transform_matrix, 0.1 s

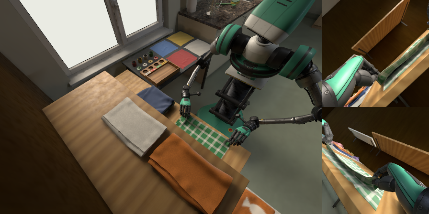R 542 -145 39, 60 46 -65, 52 39 76, 0, tips 17 52 123, 22 63 126, 3 45 125, -13 47 121, -28 49 109. L 509 177 41, 84 -6 -54, -52 21 -83, 0, tips 13 -49 122, 22 -52 126, 2 -51 128, -12 -47 122, -28 -49 109. Base. Camera 1042 139 949, -39 -43 -81, -69 72 -6
right matrix: -0.604 0.520 0.604 0.542 0.797 0.394 0.458 -0.145 0.000 0.758 -0.652 0.039; gripper: 0.000; thumb: 0.017 0.052 0.123; index: 0.022 0.063 0.126; middle: 0.003 0.045 0.125; ring: -0.013 0.047 0.121; little: -0.028 0.049 0.109
left matrix: -0.168 -0.518 0.839 0.509 -0.975 0.214 -0.063 0.177 -0.147 -0.828 -0.541 0.041; gripper: 0.000; thumb: 0.013 -0.049 0.122; index: 0.022 -0.052 0.126; middle: 0.002 -0.051 0.128; ring: -0.012 -0.047 0.122; little: -0.028 -0.049 0.109
base: 0.000 0.000 0.000

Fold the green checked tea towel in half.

right matrix: -0.604 0.520 0.604 0.543 0.797 0.394 0.458 -0.145 0.000 0.758 -0.652 0.040; thumb: 0.018 0.067 0.116; index: 0.020 0.049 0.121; middle: 0.005 0.040 0.122; ring: -0.013 0.047 0.122
left matrix: -0.167 -0.518 0.839 0.510 -0.975 0.214 -0.062 0.177 -0.148 -0.828 -0.541 0.043; thumb: 0.017 -0.062 0.116; index: 0.020 -0.037 0.120; middle: 0.005 -0.041 0.122; little: -0.028 -0.050 0.109
